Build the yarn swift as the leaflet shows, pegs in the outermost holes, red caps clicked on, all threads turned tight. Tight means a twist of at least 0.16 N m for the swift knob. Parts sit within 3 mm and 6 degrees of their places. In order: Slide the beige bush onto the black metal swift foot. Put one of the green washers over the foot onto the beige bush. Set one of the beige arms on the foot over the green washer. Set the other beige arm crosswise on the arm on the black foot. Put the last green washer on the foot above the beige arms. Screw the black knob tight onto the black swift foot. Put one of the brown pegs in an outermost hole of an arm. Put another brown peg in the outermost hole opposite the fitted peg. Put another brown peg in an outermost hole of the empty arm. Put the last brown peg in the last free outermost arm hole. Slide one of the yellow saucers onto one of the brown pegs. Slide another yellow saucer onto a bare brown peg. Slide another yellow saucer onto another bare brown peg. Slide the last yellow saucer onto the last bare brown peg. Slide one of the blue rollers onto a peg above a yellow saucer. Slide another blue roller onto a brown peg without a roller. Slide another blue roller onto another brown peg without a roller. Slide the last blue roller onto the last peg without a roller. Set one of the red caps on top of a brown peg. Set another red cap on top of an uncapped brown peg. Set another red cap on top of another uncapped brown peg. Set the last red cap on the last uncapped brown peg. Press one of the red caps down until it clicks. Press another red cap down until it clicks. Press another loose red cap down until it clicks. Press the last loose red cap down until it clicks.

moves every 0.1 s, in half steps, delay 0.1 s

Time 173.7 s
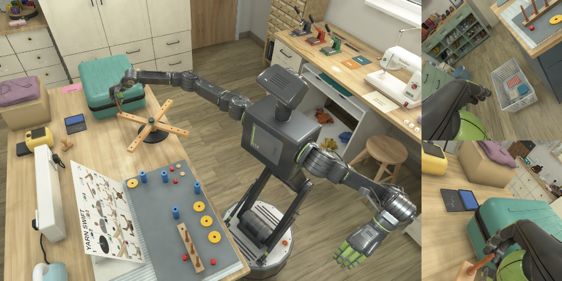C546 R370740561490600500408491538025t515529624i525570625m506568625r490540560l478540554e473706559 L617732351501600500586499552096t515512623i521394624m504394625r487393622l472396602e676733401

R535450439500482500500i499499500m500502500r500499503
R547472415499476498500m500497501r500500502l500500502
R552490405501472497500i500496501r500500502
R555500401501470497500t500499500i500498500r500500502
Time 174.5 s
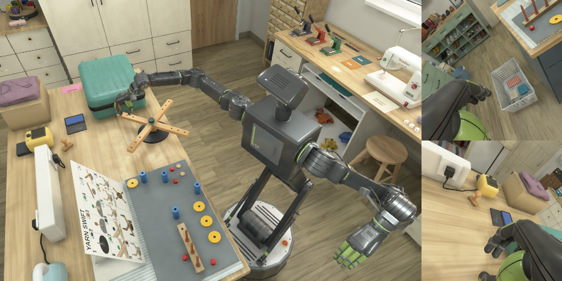C546 R390734526492600497400492503028t515525624i524568625m506569625r490540566l479539559e480706567 L617732351501600500586499552096t515512623i521394624m504394625r487393622l472396602e676733401

R552504401499470498500
R552504401499472498500
R553504402501472497500
R553504402501470497500
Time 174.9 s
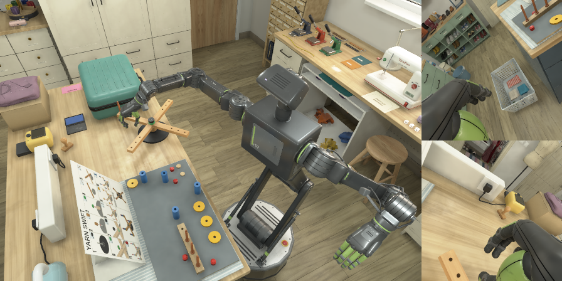C546 R402735504494600497402493481028t515525624i524568625m506569625r490540566l479539559e480706567 L617732351501600500586499552096t515512623i521394624m504394625r487393622l472396602e676733401

R553504402499470498500
R553504402499472498500
R553504402501472497500
R551504403501472497500e468492463 Le501500502
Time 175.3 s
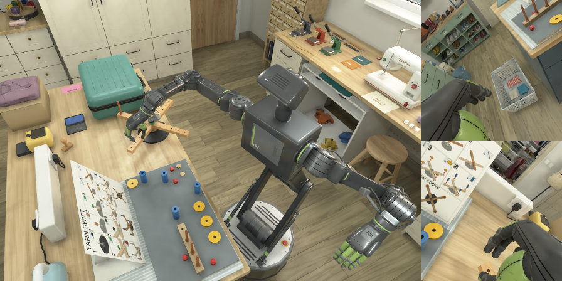C546 R416736480496600496410495458028t515525624i524568625m506569625r490540566l479539559e473706560 L617732351501600500586499552096t515512623i521394624m504394625r487393622l472396602e676733401

R551504403501472497500
R551500403500472500500
R555506401501470497500
R553504402499470498500
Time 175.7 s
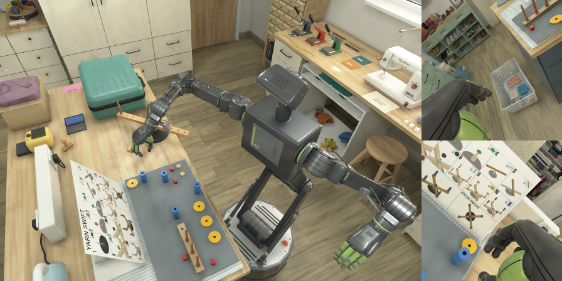C546 R427737459498600496421496439028t515525624i524568625m506569625r490540566l479539559e465705550 L617732351501600500586499552096t515512623i521394624m504394625r487393622l472396602e676733401

R552504405500472500500
R552504405500472500500
R554504404502472499500e469494425
R554502404502472499500e473488421
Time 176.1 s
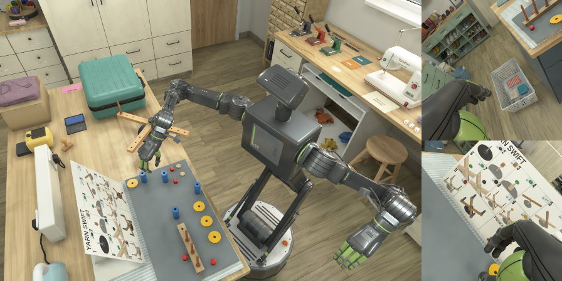C546 R439738438499600497436497423028t515525624i524568625m506569625r490540566l479539559e458704534 L617732351501600500586499552096t515512623i521394624m504394625r487393622l472396602e676733401

R554502404500472500500
R554504404499472498500
R552502405499472498500
R552504405500470500500
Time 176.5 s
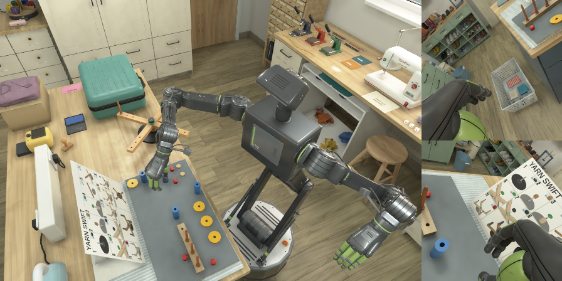C546 R450739419500600498451498413028t515525624i524568625m506569625r490540566l479539559e454703520 L617732351501600500586499552096t515512623i521394624m504394625r487393622l472396602e676733401

R552504405500470500500e498496408
R553504407500472500500e504494406
R553502407500472500500e511498402
R555504409500472500500e516504404
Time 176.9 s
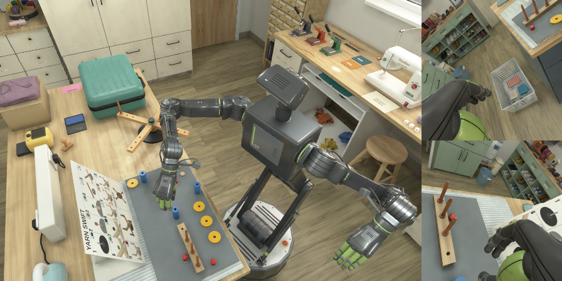C546 R462740398500600499472499404028t515525624i524568625m506569625r490540566l479539559e454702500 L617732351501600500586499552096t515512623i521394624m504394625r487393622l472396602e676733401

R552504412500474500500e521504410 Le498504497
R546506421498476501500
R534514444500482500500
R521514466498488501500
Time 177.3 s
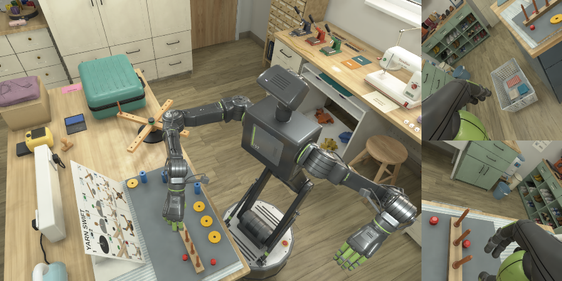C546 R473742379500600500491500400028t515525624i524568625m506569625r490540566l479539559e458703480 L617732350501600500586499552096t515512623i521394624m504394625r487393622l472396602e676734401

R509512488
R502504499
R499498503499500498500
hold
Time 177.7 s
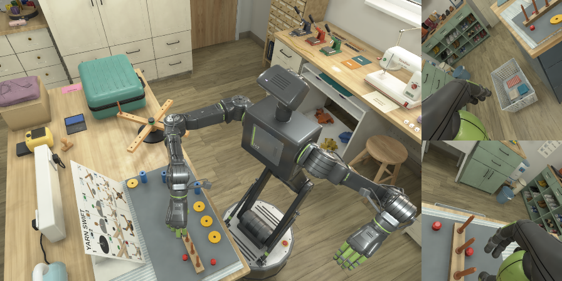C546 R475744375500600500495500400028t515525624i524568625m506569625r490540566l479539559e460705475 L617732351501600500586499552096t515512623i521394624m504394625r487393622l472396602e676734401

hold
hold
hold
R500496507
R499496510
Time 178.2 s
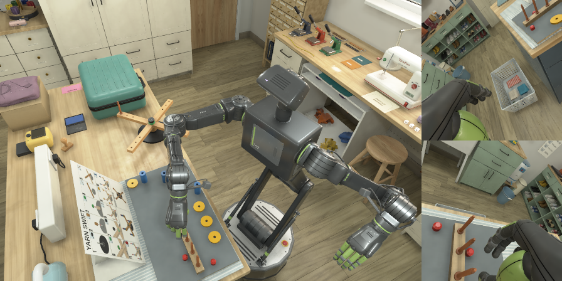C546 R475744375500600500495500400028t515525624i524568625m506569625r490540566l479539559e460705475 L617732351501600500586499552096t515512623i521394624m504394625r487393622l472396602e676734401

hold
hold
hold
R507512508500506500500
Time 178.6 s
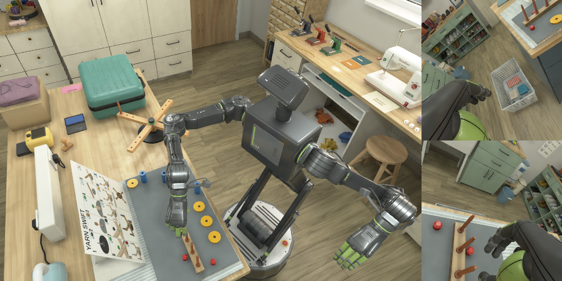C546 R475744376500600500495500400028t515525624i524568625m506569625r490540566l479539559e460705475 L617732351501600500586499552096t515512623i521394624m504394625r487393622l472396602e676734401

R513528513500510500500t500504500i500498500m500498500r500500499
R510542513500508500500t500503500i500497500m500497500r500500501
R504546507i500499500r499500500
R500538504t500499500m501500500r500500501
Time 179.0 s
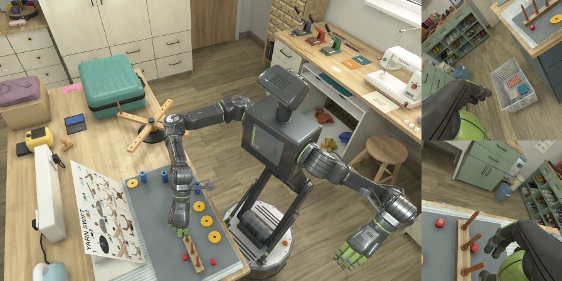C546 R476750378500600500490500401024t515528624i524566625m506567625r490540566l479539559e459708477 L617732351501600500586499552096t515512623i521394624m504394625r487393622l472396602e676734401

R499526503t500503499i500498499m500498499r500500499e500504500
R499512503t500499500i500501500m501500500r501500500e500498500
Rt500503500i500499500m500498500r500500499
Rt501507499i499497500m500497499r500500497l500500498
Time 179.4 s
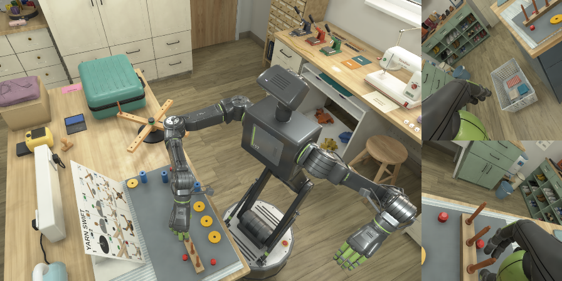C546 R476756378500600500490500401022t515529624i524565625m506565625r490540566l479539559e459710477 L617732351501600500586499552096t515512623i521394624m504394625r487393622l472396602e676734401

Rt501509498i499496499m499496498
Rt500502501i500497501m500496501r500500501l500500501
R499498503t499499502i501498501
Rt499499501i501497500m500497501
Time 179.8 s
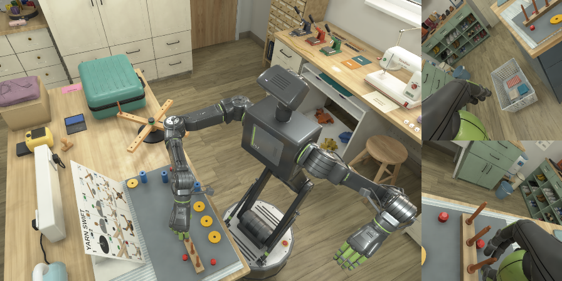C546 R476756378500600500490500401012t516535623i523563625m506562624r490540564l479539558e459710477 L617732351501600500586499552096t515512623i521394624m504394625r487393622l472396602e676734401

R499500503t500504500i500494500m500495500
Rt500505500m500494500
Ri500495500m500495500
Rt500504500i500494500m500494500
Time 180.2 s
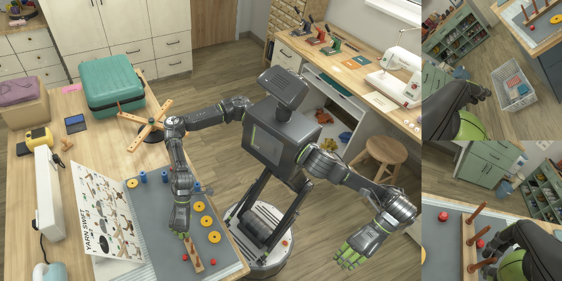C546 R476757378500600500490500401005t515537625i524557626m506556626r490540566l479539560e459710477 L617732351501600500586499552096t515512623i521394624m504394625r487393622l472396602e676734401

Rt500502499i500498499m500499499
Rt500506497i499498498m500498498r500500499l500500499
Rt501511496i499496498m500497497r500500497l500500497
R500494504l501500497
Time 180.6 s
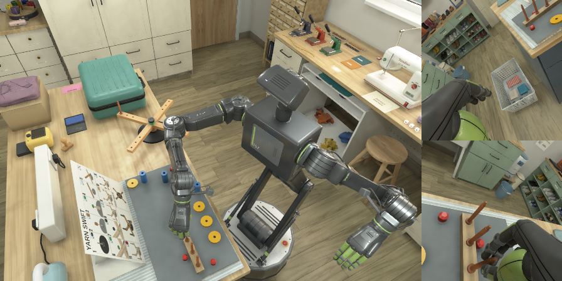C546 R476757378500600500490500401002t515538624i524556625m506554625r490540565l479539559e459710477 L617732351501600500586499552096t515512623i521394624m504394625r487393622l472396602e676734401

R500480504i499495498r500500497
R499462505t501508498i498494498r500500497l501501498
R488442514500502500500l500500498
R475430529500506500500r500500497l500500498
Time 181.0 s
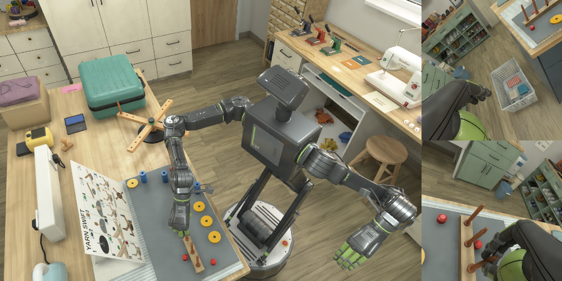C546 R476751378500600500489500401000t515540624i524556626m507553625r490540561l479540556e459707478 L617732351501600500586499552096t515512623i521394624m504394625r487393622l472396602e676734401

R457430549498508501500r500500497l500500498
R438442568498510501500
R430452577500512500500r500501498l500501498e482478571
R430462582500514500500e486482577
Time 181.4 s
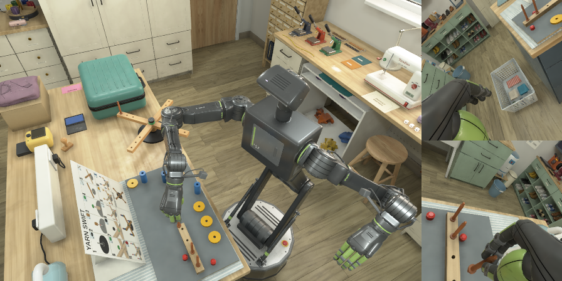C546 R467739388500600499484499401000t516540624i524556626m507553625r491540559l479540553e456703487 L617732351501600500586499552096t515512623i521394624m504394625r487393622l472396602e676734401

R433476587498514501500e489496582
R434490591498514501500r499501499l500501499e493504589
R439496596500516500500e498504590
R443498600500516500500e505502593
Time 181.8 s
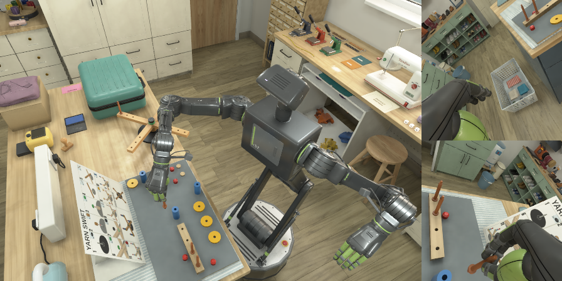C546 R452734406499600498473498404000t516540624i524556626m507553625r490541557l478541552e453701506 L617732351501600500586499552096t515512623i521394624m504394625r487393622l472396602e676734401

R450500603500514500500m499497499r500501499
R459498606500516500500
R470498609498516501500
R478498611498516501500
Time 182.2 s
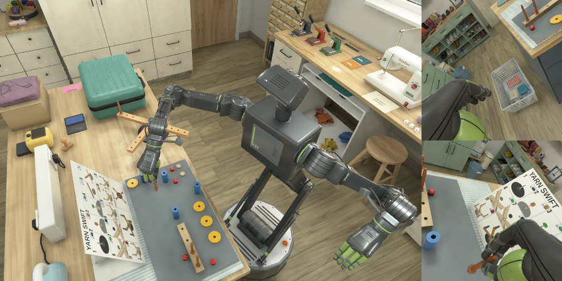C546 R441733428499600497462497408000t515540624i524556626m506553625r490542556l478542551e456703527 L617732351501600500586499552096t515512623i521394624m504394625r487393622l472396602e676734401

R488498612500516500500t501508497i498492497r500501499
R498498613500514500500
R509500611500514500500
R516500612500514500500
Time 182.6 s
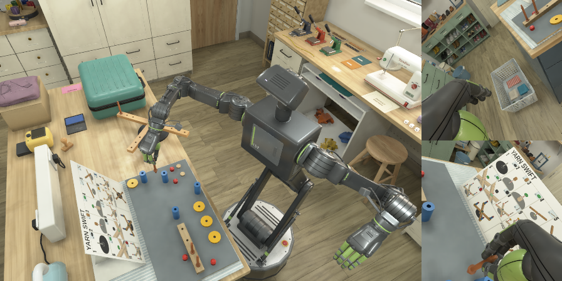C546 R438734453498600496451495413000t515540624i524556626m506552624r490543556l478542551e465705549 L617732351501600500586499552096t515512623i521394624m504394625r487393622l472396602e676734401

R524500609500514500500
R529500609500514500500
R534502606500512500500
R538502605500512500500i498492497m501499500e605514570 Le498500501
